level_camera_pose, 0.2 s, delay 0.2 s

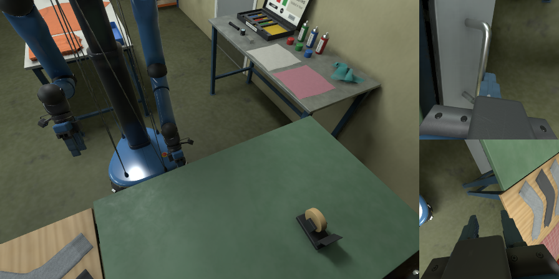R -500 702 503, 21 87 -45, 12 -48 -87, 44. L -121 959 558, 25 81 -53, -35 58 73, 0. Base. Camera 1007, 1 78 63, 100 -2 0
R375675376521587455512452413044 L470740390525581447465558573000 B500500500

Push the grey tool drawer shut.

R375675376522587455512452413048 L469739392525581447465559573000
